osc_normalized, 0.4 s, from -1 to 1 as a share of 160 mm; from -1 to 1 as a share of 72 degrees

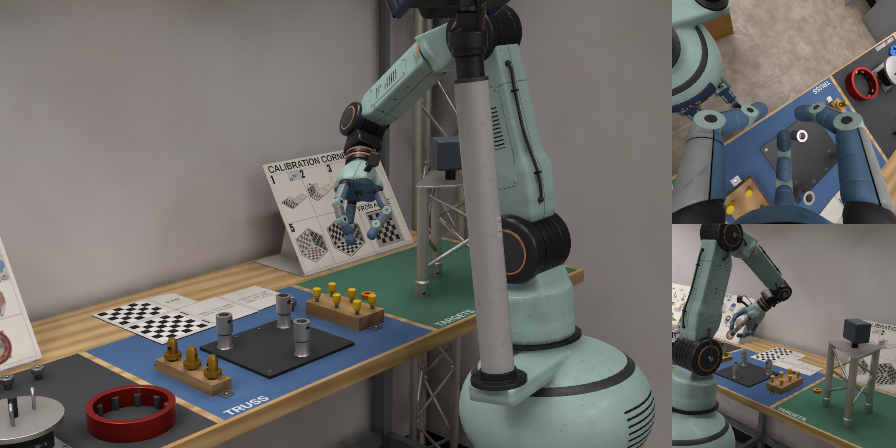R 271 108 249, -38 58 -72, 88 47 -9, 34, tips 0 -30 145, 19 11 144, -19 11 144. Base. Camera -768 1410 698, 62 -74 -25, -77 -64 -1

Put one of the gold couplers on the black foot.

[0.063, 0.345, -0.236, -0.038, -0.149, 0.376, 0.33, 0.000, -0.053, 0.030, 0.093, 0.057, 0.039, -0.093, 0.057, 0.039, 0.000, 0.000, 0.000]
